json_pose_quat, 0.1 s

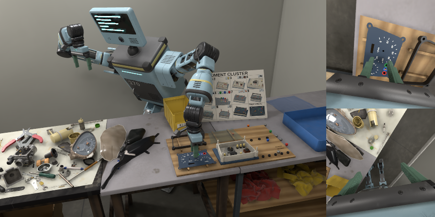R 393 -179 376, 0 0 -100, 0 -100 0, 110. L 418 586 62, 0 0 -100, -71 -70 0, 38. Base. Camera 1243 1065 792, -70 -55 -46, -59 81 -7
{"right": {"position": [0.393, -0.179, 0.376], "rotation": [0.001, -1.000, 0.000, -0.001], "gripper": 0.110}, "left": {"position": [0.418, 0.586, 0.062], "rotation": [0.002, -0.923, 0.385, -0.001], "gripper": 0.038}, "base": [0.000, 0.000, 0.000]}

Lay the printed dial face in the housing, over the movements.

{"left": {"position": [0.418, 0.586, 0.061], "gripper": 0.078}}
